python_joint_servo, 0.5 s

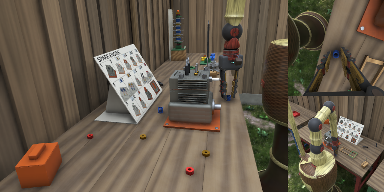R joints -12 8 57 110 -1 5 81, 349 67 33, -1 0 -100, 93 36 -1, 31. Torso joints 271. Base. Camera 405 1088 381, 31 -89 -33, -95 -31 -7
arm.servo_j([-0.205, 0.135, 1.002, 1.927, -0.009, 0.081, 1.418])
arm.gripper.move(0.031)
torso.move(0.271)
base.move(0.000, 0.000, 0.000)

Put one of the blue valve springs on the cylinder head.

arm.servo_j([-0.205, 0.135, 1.002, 1.927, -0.013, 0.081, 1.421])
arm.gripper.move(0.015)
